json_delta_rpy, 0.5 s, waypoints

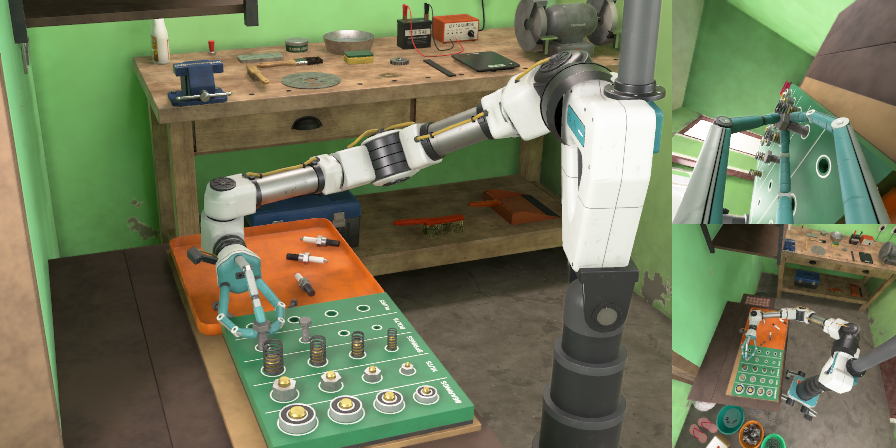R 555 98 86, -34 93 -13, 0 -14 -99, 17, tips 0 -13 198, 13 8 200, -13 10 200. Base. Camera 401 1334 825, 3 -91 -41, -100 -3 -1

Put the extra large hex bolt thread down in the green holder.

{"arm": {"position": {"x": 0.0, "y": -0.1, "z": 0.4}, "grip": 0.22, "thumb": {"thumb_x": 0.0, "thumb_y": -10.9, "thumb_z": 1.0}, "index": {"index_x": 11.0, "index_y": 5.8, "index_z": -0.9}, "middle": {"middle_x": -10.9, "middle_y": 4.1, "middle_z": -0.9}}, "base": {"forward": 0.0, "left": -0.1, "turn_left": 0.0}}
